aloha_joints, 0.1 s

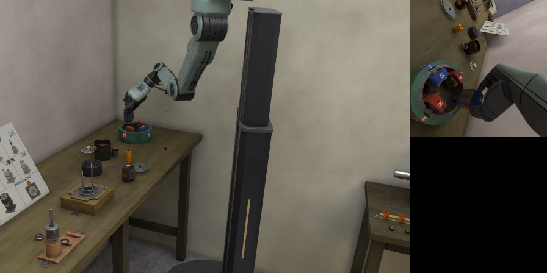R joints 68 35 63 48 -98 -133, 462 -508 149, 47 -26 -84, 49 87 0, 25, tips 18 26 148, 19 86 150, 8 54 76, -13 51 67. Torso joints 762. Base. Camera 95 1588 828, -2 -93 -36, -100 -1 6
[1.185, 0.608, 1.100, 0.838, -1.704, -2.325, 0.21, 0.018, 0.026, 0.148, 0.019, 0.086, 0.150, 0.008, 0.054, 0.076, -0.013, 0.051, 0.067, 0.762, 0.000, 0.000, 0.000]

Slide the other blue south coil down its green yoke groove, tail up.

[1.187, 0.598, 1.077, 0.837, -1.674, -2.361, 0.08, 0.020, 0.061, 0.137, 0.025, 0.049, 0.138, 0.008, 0.054, 0.076, -0.013, 0.051, 0.068, 0.762, 0.000, 0.000, 0.000]
